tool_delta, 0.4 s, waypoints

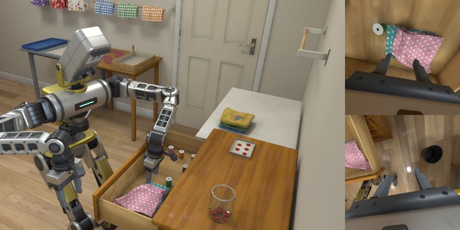R -300 703 728, 9 100 -4, -41 0 -91, 62. L -48 850 1025, -9 100 5, -41 1 -91, 59. Base. Camera 1644, 2 46 89, 100 -5 0

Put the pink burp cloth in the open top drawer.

R500500500 L529488508499499500489 B500500500
